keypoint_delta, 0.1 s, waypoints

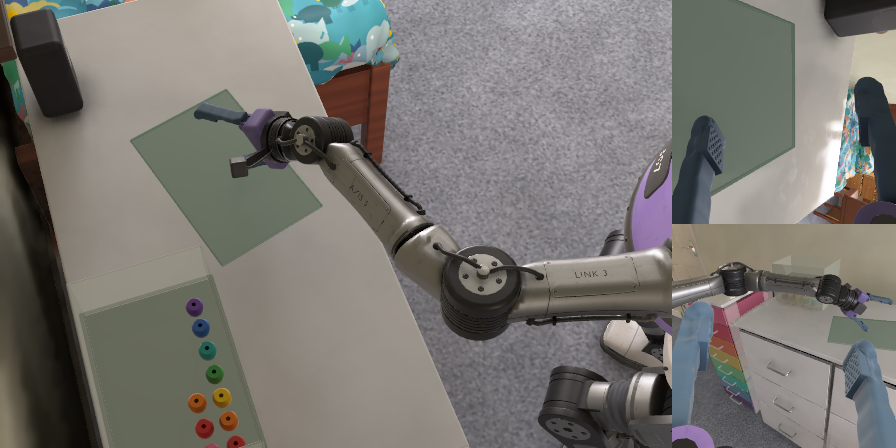R 350 920 1038, -58 7 -81, -75 33 57, 100. L -161 1175 845, -73 54 41, -47 -84 27, 100. Camera 2109, 1 86 51, 100 -1 0

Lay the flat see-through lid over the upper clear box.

R500500500 L501501499499497499496499500
